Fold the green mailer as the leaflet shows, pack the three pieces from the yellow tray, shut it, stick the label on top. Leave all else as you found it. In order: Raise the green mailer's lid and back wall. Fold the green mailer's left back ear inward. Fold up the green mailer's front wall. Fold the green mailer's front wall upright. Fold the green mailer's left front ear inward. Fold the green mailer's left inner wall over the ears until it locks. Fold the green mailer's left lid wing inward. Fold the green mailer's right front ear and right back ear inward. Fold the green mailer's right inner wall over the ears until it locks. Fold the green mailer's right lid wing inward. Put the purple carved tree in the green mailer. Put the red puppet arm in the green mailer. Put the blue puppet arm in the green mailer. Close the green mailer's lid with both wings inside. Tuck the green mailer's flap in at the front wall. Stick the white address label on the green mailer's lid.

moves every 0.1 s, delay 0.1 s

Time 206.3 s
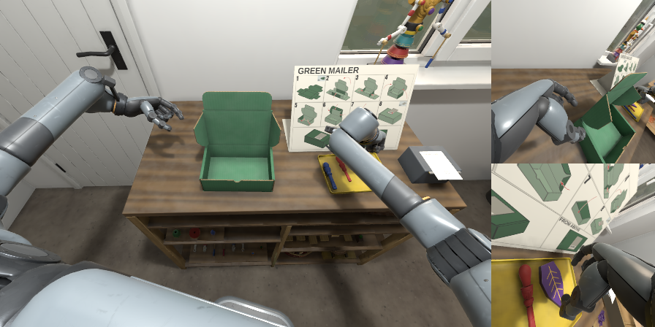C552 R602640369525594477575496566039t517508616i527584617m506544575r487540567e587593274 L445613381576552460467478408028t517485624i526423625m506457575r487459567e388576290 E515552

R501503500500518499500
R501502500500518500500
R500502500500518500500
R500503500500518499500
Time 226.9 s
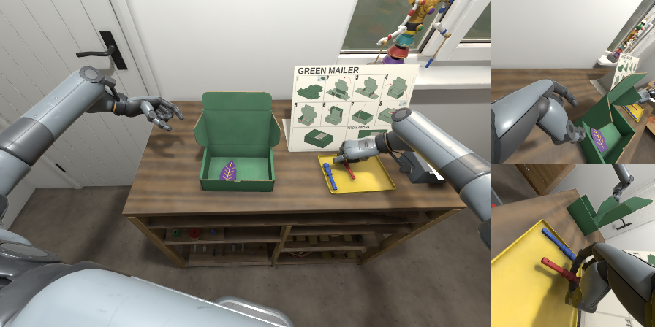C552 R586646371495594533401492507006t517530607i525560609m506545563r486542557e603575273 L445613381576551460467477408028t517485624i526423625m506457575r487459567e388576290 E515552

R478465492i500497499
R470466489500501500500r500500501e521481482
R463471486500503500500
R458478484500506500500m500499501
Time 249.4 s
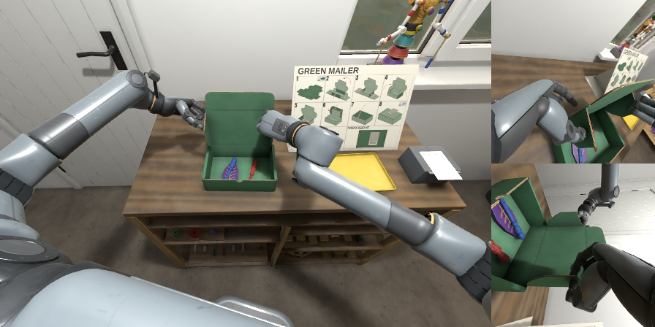C552 R519610374510561579409474532000t517533607i524548607m506544570r487540561e598592265 L469615382576547456471463412028t517485624i526423625m506457575r487459567e393577298 E515552

Rt502514494i499488492m500500497r500500497
R501501497501500500500t503515494i499487491m500500497 L500501498501500500500
R501504492503500500500t503515493i499487490m500500497r500501498 L501502494505500500500t500499500
R501508487506500499500t504516492i499486489m500500497 L502504489509500500500
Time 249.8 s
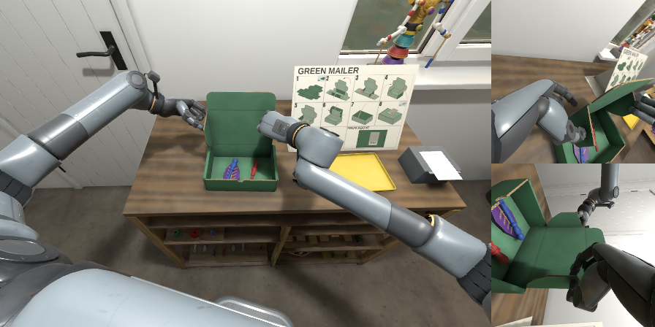C552 R520611372510559580409474531000t516534607i524547608m506544566r487541558e598594262 L469615381576549457471466410028t517485624i526423625m506457575r487459567e392577296 E515552

R502512483508501499500m500501498r500501499 L502505484512500499500
R502514481509501499500r500501499 L503507482514501499500
R502515481509501498500 L503507482514501500500e488499479
R502514484508500498500 L503507484512500500500
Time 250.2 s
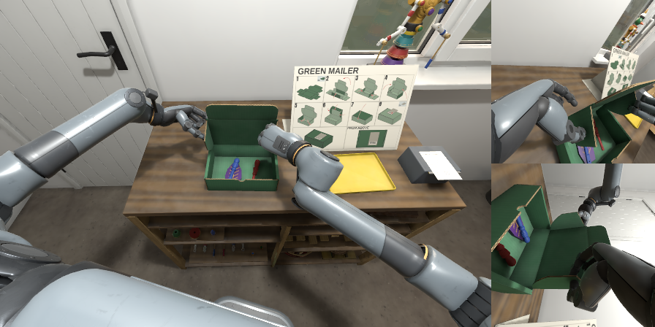C552 R520615365512548587408472528000t516534607i524547608m506545564r487542557e595605250 L470618375576556467470485406028t517484624i526423625m506457575r487459567e387578287 E515552

R502513486507500499500 L502506487510500499500
R501513488507501499500 L501506490509500499500
R500517489507501499500 L501510490509500500500t500500499
R500522489509500499500 L501514489511501500500
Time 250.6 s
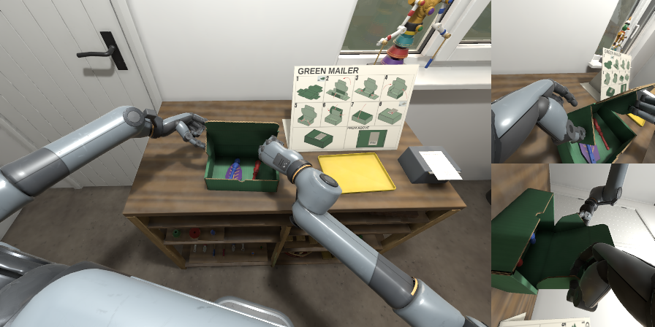C552 R520619360513538592408470525000t516534607i524547608m506545564r487542557e587614238 L471622370577559476471499404028t517484623i526423625m506457575r487459567e384579280 E515552

R500529488511500498500 L501519487514501499500
R500531488511500498500 L500521487515500499500t501501500
R499527489509501498500 L499517489513500499500
R499520492507501499500 L499511492509500500500
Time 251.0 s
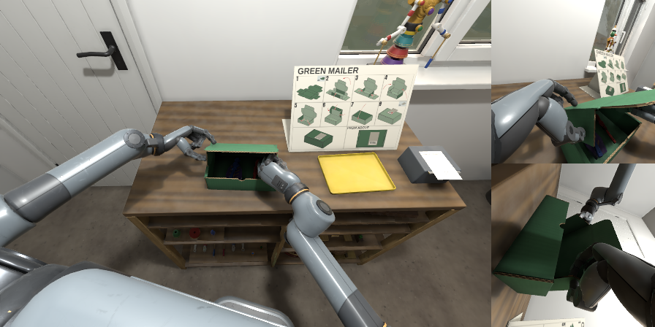C552 R520629355513522597407469520000t516534607i524548608m506545564r487542557e563624221 L471629365578562488470520407028t517485623i526423625m506457575r487459567e385587271 E515552

R500511496t504515493i499485487r500501500 L500506496t500500501
hold
hold
hold
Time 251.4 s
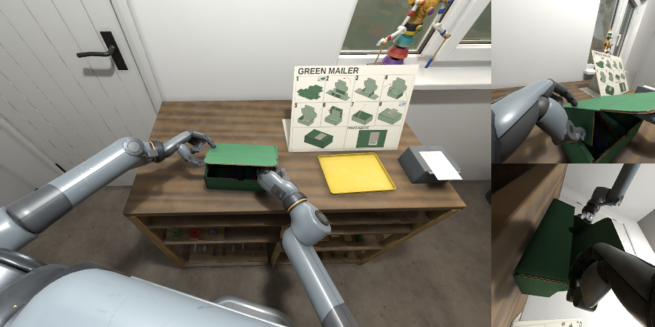C552 R520631354513518597407468519000t516534607i524547608m506545564r486543557e557624218 L470631363578562491470523407029t517485624i526423625m506457575r487459567e385589269 E515552

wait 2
L501500501
hold
L501501500
hold
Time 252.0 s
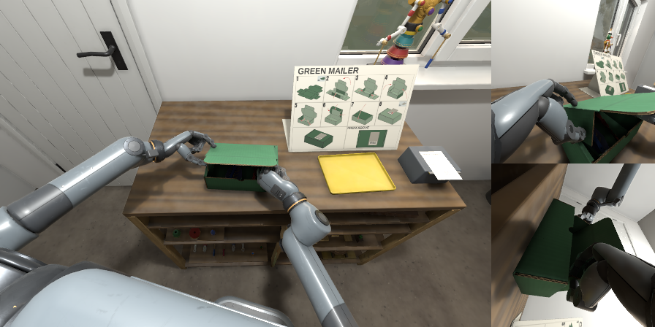C552 R520631354513518597407468519000t516534607i524547608m506545564r486543557e557624218 L471631364578562491470523407029t517485624i526423625m506457575r487459567e385589269 E515552

Lt501499500
Rt504513495i499487489 Lt501501500i500498500
R501502500t502505498i500494496 Lt501507500i501492500
Rt500499500i500501500 Lt500512500i501488500
R501501500t500499500 L500500499t500512499i501492500
R501501499500501500500t500498500i500502501 Lt500509499i500498500
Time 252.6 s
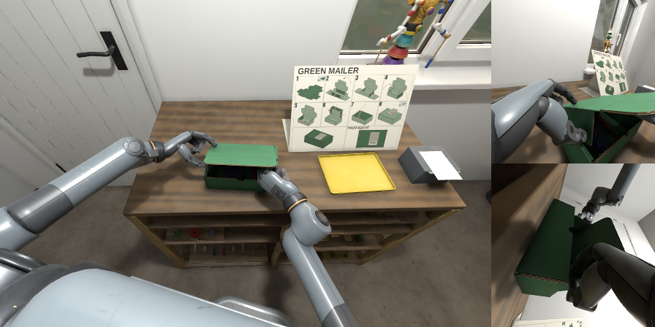C552 R521631354514519597407468519000t516533607i524548608m506545564r486543557e557624218 L471631363578562490470523407042t517493624i527413625m506457575r487459567e385589269 E515552

Rt500498500i500502501 Lt500503499
Rt500495500i500505501m500500501 L499500499t500498500
R501499500t501490500i501515500m500499505r500498504 L499501498t500496501
R501499500500501500500t502484500i502519500m500498507r500497507
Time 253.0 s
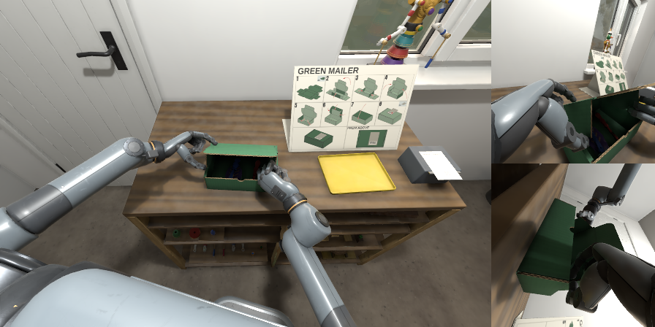C552 R521632354514519597407468520004t516528607i524553609m506545564r486543557e557624217 L470631363578562491470523407046t517497623i527412625m506457575r487459567e385589268 E515552

R501499499t501487500i501517500m500499507r500498507 L500501499i500502500
Rt500495500i501509500m500500506r500499505 L500501499t500501500
Rt500501500r500500503 Lt500494500i499508500m500500499r500500499
R501500500t500504500r500500502 L500501499m500500498r500500498
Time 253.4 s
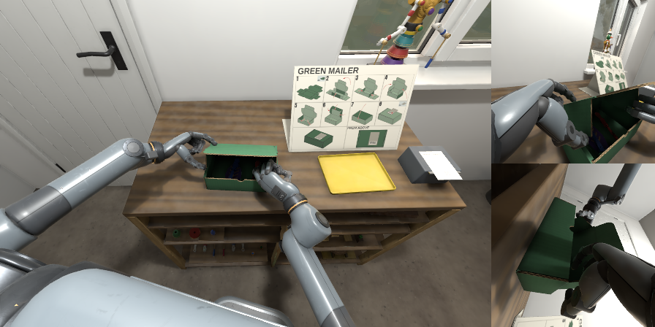C552 R521631353515519597407468521025t517516608i526572609m506544573r487540565e556624217 L470631363578562491470523407045t517495624i527411625m506457575r487459567e385589268 E515552

R501500499500501500500t500504500m500500501 Lm500500497r500500497
R501500499t500503500 L500501499t500495500i499507500
Lm500500498r500500498
R501500500 L500501499t500496500i499507500m500500498r500500498
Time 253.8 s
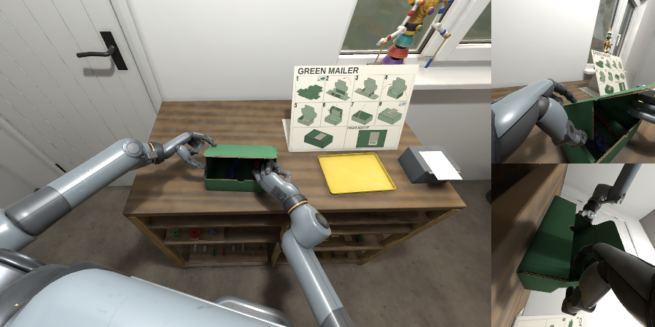C552 R522631353516519597408468521021t517520608i526572609m506544575r487540566e555624216 L470631362578562491470523407038t517490624i527415625m506456572r487459564e385589268 E515552

Lt501496500m500500497r500499498
R501499499 L500501499t501497500m500500497r500500497
R501499499500501500500 L499501499t501498500i500504500m500500497r500499498
Lt501500500i500503500
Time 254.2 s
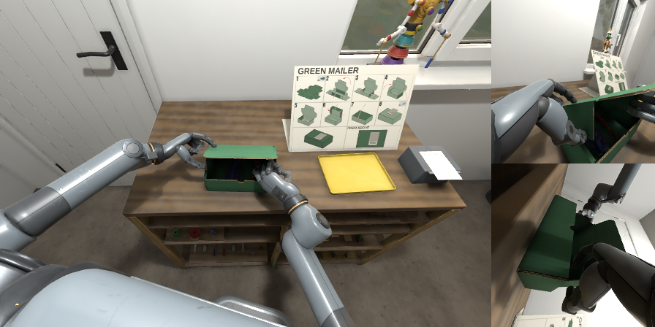C552 R522631353516519597408468522021t517520608i526572609m506544575r487540566e555624216 L470631362578562491470523407037t516489624i527416625m506456568r487459561e385589267 E515552

R501500500 Lt501501500m500500501
L500502499i500502500r500501502
R501500499 Lt500501500m500500503
R501500499500501500500 Li500502500r500501503
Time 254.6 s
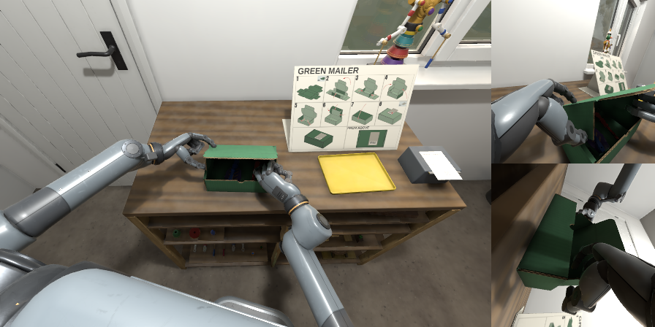C552 R522631353517519597408468522021t517520608i526572609m506544575r487540566e555624215 L470631362578562491470523407038t517490624i527415625m506456569r487459561e385589267 E515552

R500499497 L499501499t500501500i500502500m500500502
R500496494499500500500 Lm500500502r500500502
R499493487498500500500 Lt500501500i500502500
R499490482498500501500 L500501499500500500500t500504500i500498500m500500504r500500503
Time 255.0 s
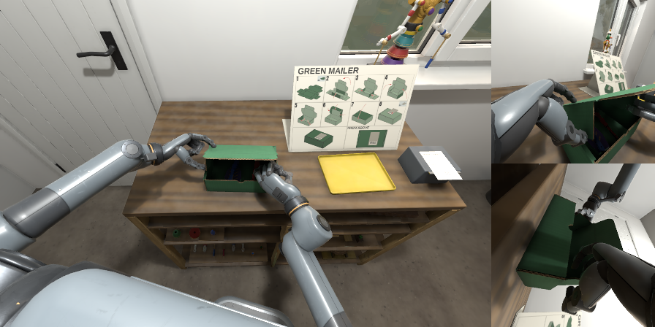C552 R523630351518520596408468523021t517520608i526572609m506544575r487540566e557624212 L470631362578562491470523407039t517491624i527414625m506457572r487460564e385589267 E515552

R506491483495502501500
R515492488491504502500
R522493493489506503500
R526495497487507503500
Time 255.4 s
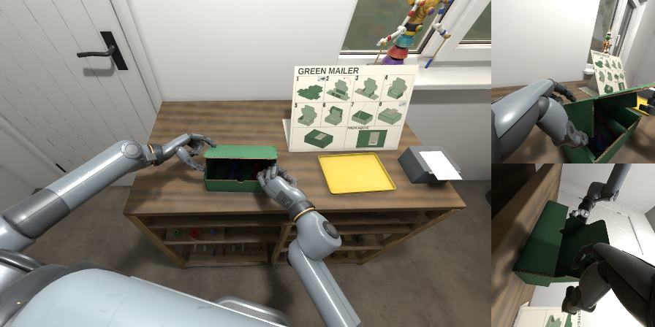C552 R527627344521530593410469530021t517520608i526572609m506544575r487540566e572621210 L470631361578562491470524408044t517494624i527412625m506457575r487460566e385589267 E515552

R527496499487507503500
R526497499488507503500
R521497499490506503500 Li500501501
R515498499492504502500
